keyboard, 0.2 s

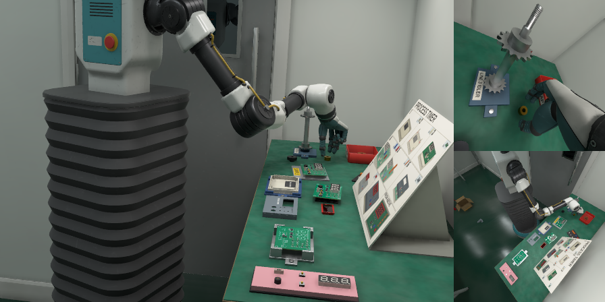R 356 431 1750, 0 100 0, 64 0 77, 45, tips 15 17 125, 24 77 126, 7 76 126, -10 41 66, -21 39 60. Base. Camera 464, 1 25 97, 100 -4 0

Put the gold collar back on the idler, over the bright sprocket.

> a1 f11 x18 thumb 0 6 0 index 0 -10 0 middle 0 -10 0
